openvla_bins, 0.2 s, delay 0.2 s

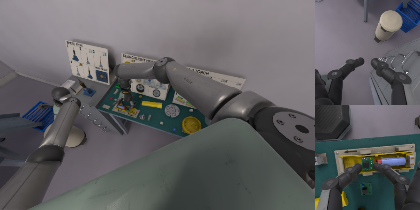R -231 16 800, -14 71 69, -94 -31 13, 19, tips 0 -19 145, 23 100 131, 0 17 146, -23 102 130. L -638 80 708, -51 60 61, -33 -80 50, 12, tips 0 16 145, 23 -102 129, 0 -14 146, -23 -101 131. Base. Head -23 57. Camera 749, 0 -54 -84

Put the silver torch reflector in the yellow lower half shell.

128 128 128 128 128 128 39 128 128 128 128 128 128 128 128 128 128 128 128 128 128 128 128 128 128 24 128 128 128 128 128 128 128 128 128 128 128 128 128 128 128 128 128
